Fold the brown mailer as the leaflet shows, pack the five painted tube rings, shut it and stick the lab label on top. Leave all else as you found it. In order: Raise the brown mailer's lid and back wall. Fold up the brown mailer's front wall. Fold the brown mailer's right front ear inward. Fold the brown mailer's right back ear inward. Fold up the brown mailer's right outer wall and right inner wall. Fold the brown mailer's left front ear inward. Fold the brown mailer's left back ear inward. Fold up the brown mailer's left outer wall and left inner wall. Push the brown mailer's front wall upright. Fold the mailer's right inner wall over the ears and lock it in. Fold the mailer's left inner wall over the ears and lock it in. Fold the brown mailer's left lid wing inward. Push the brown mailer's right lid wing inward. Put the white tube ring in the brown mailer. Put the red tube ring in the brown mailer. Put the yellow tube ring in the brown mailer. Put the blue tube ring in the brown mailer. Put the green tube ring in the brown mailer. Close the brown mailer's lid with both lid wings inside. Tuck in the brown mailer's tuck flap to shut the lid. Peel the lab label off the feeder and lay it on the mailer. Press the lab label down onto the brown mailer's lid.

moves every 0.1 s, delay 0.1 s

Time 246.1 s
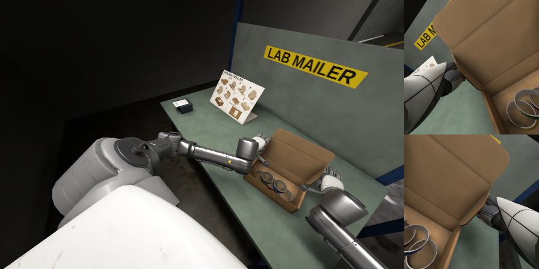C546 R620645314517597519568474569039t531605600i529655604m505665610r481657605e620609202 L570645361518597519435526429039t531395600i528345604m505334610r481344606e458614350

R479510486501498497500t500499501 L487510479503502498500
R479511485500497497500t500499501 L487511479503502499500
R480512485500497497500t500499501e493507489 L487512479503503500500
R481513486500497497500t500500501e493507490 L488513480503503500500t499503504
R482514487500497497500i500499500e492508490 L489515481503503500500
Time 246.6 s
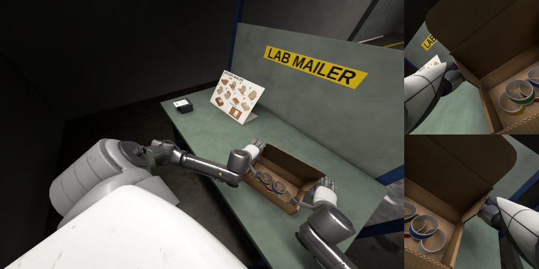C546 R613650307520595523568469567038t531607598i529655604m505665610r481657605e616614195 L564650354522595522437531429038t531394599i529345604m505334610r481344606e451619345

R483515489500497496500t499498503e492508491 L490515483503503500500t499504504
R488512492500494497500t499497504e498501491 L493512486t499504504i501500501
R494507494499489498500t499497503i500499501e508491488 L496508491t499504505
R500503496498484498500t499497504e516482486 L500505494
R503502497498481499500t499497504e519476485 L501503495502502502500t499502503
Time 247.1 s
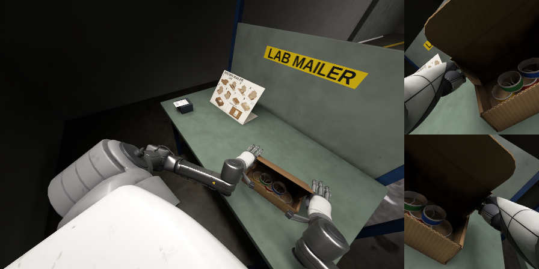C546 R610655302521594528559465573038t531605600i529653605m505665610r481657605e616614187 L560655349525594524437534430040t530396601i529345605m505334610r481344606e445622340

R504502497499480499500t499496505i501501500 L500503495t499503503i500500499
R504502496499480499500t500499501
R505503495498480500500t500498502i500501499 L500502496
R506502495498481500500 L500502496
R506501493496482501500t500499501 L498502500t499502502
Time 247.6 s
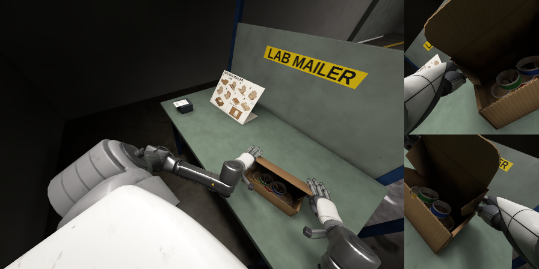C546 R613656300511594532532466589041t530603603i529654605m505665610r481657605e624602179 L559656348525594524436535431042t530398603i529345604m505334610r481344606e445623339

R505502491494482501500 L496501505500501503500t500499499i500501500
R505502490492483501500t500501499e523460505 L498495516498501505500
R504504490491485501500t500502498e523459511 L503485529495500506500t501498498e510478527
R504505491490487501500 L509476531492500509500i500499500
R502506492488489501500 L517473520489500511500
